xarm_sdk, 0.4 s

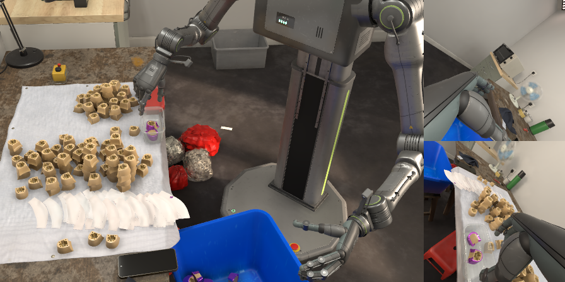R 410 -413 859, 1 -12 -99, 100 6 0, 59, tips 18 4 148, 18 108 150, 7 52 89, -12 48 79, -25 47 71. L 656 360 914, 62 -78 -8, -78 -62 9, 114, tips 18 13 147, 25 -124 148, 5 -124 149, -15 -125 145, -33 -123 122. Camera 1425 634 1915, -61 -46 -65, -62 78 3
right.set_servo_cartesian([409.8, -413.0, 858.8, 179.8, 6.7, 93.6])
right.set_gripper_position(436)
right.move_thumb(17.8, 3.6, 147.9)
right.move_index(18.1, 108.2, 149.5)
right.move_middle(7.1, 51.6, 88.7)
right.move_ring(-11.6, 47.5, 78.8)
right.move_little(-25.5, 46.6, 71.1)
left.set_servo_cartesian([655.6, 359.5, 913.9, 129.9, -83.0, -1.6])
left.set_gripper_position(850)
left.move_thumb(17.9, 12.6, 147.0)
left.move_index(25.1, -124.1, 148.4)
left.move_middle(4.7, -124.5, 149.1)
left.move_ring(-14.9, -125.3, 144.7)
left.move_little(-33.4, -123.0, 122.4)

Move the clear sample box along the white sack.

right.set_servo_cartesian([412.2, -407.1, 856.5, 179.8, 6.0, 75.0])
right.set_gripper_position(511)
right.move_thumb(17.7, -3.5, 147.9)
right.move_index(18.1, 114.6, 149.5)
right.move_middle(7.0, 52.3, 89.2)
right.move_ring(-11.6, 47.6, 78.8)
right.move_little(-24.8, 46.4, 70.4)
left.set_servo_cartesian([655.5, 359.6, 913.9, 130.0, -83.1, -1.7])
